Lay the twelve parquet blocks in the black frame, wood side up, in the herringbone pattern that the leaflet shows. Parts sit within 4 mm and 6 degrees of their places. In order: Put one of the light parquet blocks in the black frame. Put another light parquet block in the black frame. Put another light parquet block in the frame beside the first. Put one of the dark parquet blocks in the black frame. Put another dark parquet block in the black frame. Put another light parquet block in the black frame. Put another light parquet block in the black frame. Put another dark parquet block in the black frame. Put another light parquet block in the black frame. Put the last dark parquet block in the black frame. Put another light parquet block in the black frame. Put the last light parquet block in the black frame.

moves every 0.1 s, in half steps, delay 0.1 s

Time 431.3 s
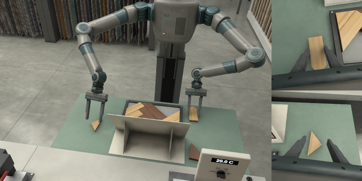C537 R440765518485587452405500530076e421664619 L598773542494588454401500513054e677675560

L502496501
L500480503500502500494
L496462502500504500500
L481442505500512500500e496460489
L465432505498524499500e488448483
L447436508500536500500e479446481
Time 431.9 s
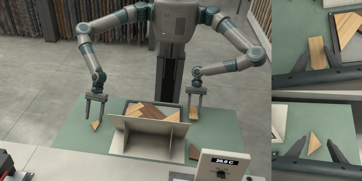C537 R440765518485587452405500530076e421664619 L597768542492588454401500516053e677670559

L433446510500544500500e474448479
L426460512500548500500e468458479
L423470512500550500500e462464480
L425480514500550500500e462466480
